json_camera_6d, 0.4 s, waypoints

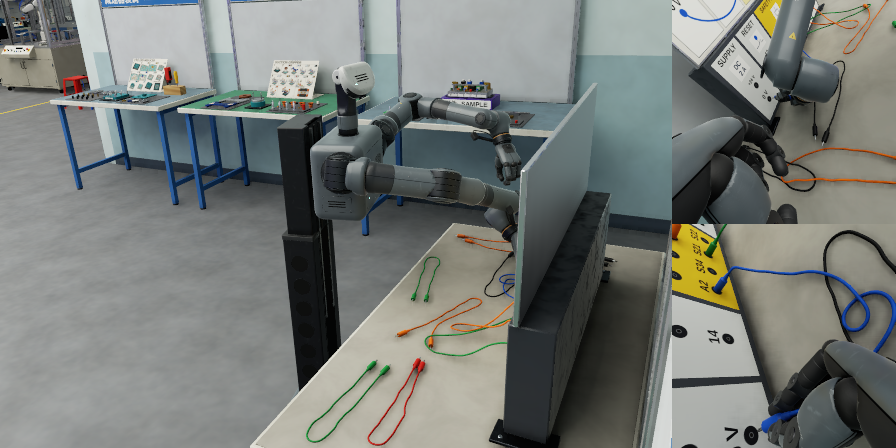R 647 112 1858, 88 27 -40, -38 90 -23, 0, tips 16 36 123, 24 56 126, 6 42 122, -14 43 57. L 587 -142 2136, 7 92 39, -24 -36 90, 15, tips 17 -25 108, 26 -68 109, 6 -44 75, -13 -41 66. Base. Camera 921, -6 -92 -39
{"right": {"position": [0.647, 0.112, 1.858], "rotation": [-0.298, -0.350, -0.888, -0.379, 0.897, -0.226], "gripper": 0.000, "thumb": [0.016, 0.036, 0.123], "index": [0.024, 0.056, 0.126], "middle": [0.006, 0.042, 0.122], "ring": [-0.014, 0.043, 0.057]}, "left": {"position": [0.587, -0.142, 2.136], "rotation": [-0.969, 0.151, -0.194, -0.237, -0.364, 0.901], "gripper": 0.015, "thumb": [0.017, -0.025, 0.108], "index": [0.026, -0.068, 0.109], "middle": [0.006, -0.044, 0.075], "ring": [-0.013, -0.041, 0.066]}, "base": [0.000, 0.000, 0.000]}

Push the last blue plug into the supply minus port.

{"right": {"position": [0.664, 0.115, 1.849], "rotation": [-0.297, -0.350, -0.889, -0.379, 0.897, -0.227], "gripper": 0.000, "thumb": [0.020, 0.065, 0.110], "index": [0.022, 0.032, 0.117], "middle": [0.006, 0.033, 0.116], "ring": [-0.013, 0.042, 0.057]}, "left": {"position": [0.587, -0.142, 2.137], "rotation": [-0.969, 0.150, -0.195, -0.237, -0.364, 0.901], "gripper": 0.015, "thumb": [0.017, -0.024, 0.107], "index": [0.026, -0.068, 0.109], "middle": [0.006, -0.044, 0.075], "ring": [-0.013, -0.041, 0.066]}, "base": [0.000, 0.000, 0.000]}
